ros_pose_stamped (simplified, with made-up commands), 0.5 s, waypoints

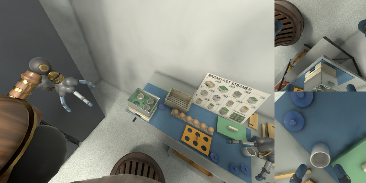R 367 -678 912, 0 0 -100, 98 -21 0, 180, tips 0 -141 158, 140 0 160, 1 58 179, -57 0 179. L 419 476 1095, 9 -26 -96, 44 88 -20, 195, tips 0 110 179, 110 0 179, 0 -110 179, -110 0 179. Base. Camera 106 16 1688, 60 14 -79, 22 -98 0
right_pose: {position: {x: 0.3674, y: -0.6780, z: 0.9123}, orientation: {x: -0.778, y: -0.628, z: 0.000, w: 0.002}}
right_gripper: {position: 0.1795}
right_thumb: {thumb_x: 0.0000, thumb_y: -0.1414, thumb_z: 0.1583}
right_index: {index_x: 0.1402, index_y: 0.0001, index_z: 0.1605}
right_middle: {middle_x: 0.0006, middle_y: 0.0577, middle_z: 0.1791}
right_ring: {ring_x: -0.0574, ring_y: -0.0002, ring_z: 0.1792}
left_pose: {position: {x: 0.4192, y: 0.4762, z: 1.0954}, orientation: {x: 0.219, y: 0.966, z: -0.117, w: 0.072}}
left_gripper: {position: 0.1954}
left_thumb: {thumb_x: 0.0000, thumb_y: 0.1098, thumb_z: 0.1788}
left_index: {index_x: 0.1098, index_y: 0.0000, index_z: 0.1788}
left_middle: {middle_x: 0.0000, middle_y: -0.1098, middle_z: 0.1788}
left_ring: {ring_x: -0.1098, ring_y: 0.0000, ring_z: 0.1788}
base: {forward: 0.0000, left: 0.0000, turn_left: 0.000}

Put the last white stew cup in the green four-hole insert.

right_pose: {position: {x: 0.3677, y: -0.6779, z: 0.8781}, orientation: {x: -0.778, y: -0.628, z: 0.000, w: 0.002}}
right_thumb: {thumb_x: 0.0000, thumb_y: -0.1413, thumb_z: 0.1583}
right_index: {index_x: 0.1398, index_y: 0.0001, index_z: 0.1607}
right_middle: {middle_x: 0.0011, middle_y: 0.0578, middle_z: 0.1791}
right_ring: {ring_x: -0.0571, ring_y: -0.0002, ring_z: 0.1792}
left_pose: {position: {x: 0.4193, y: 0.4760, z: 1.0955}, orientation: {x: 0.219, y: 0.966, z: -0.118, w: 0.072}}
base: {forward: -0.0001, left: 0.0001, turn_left: 0.000}
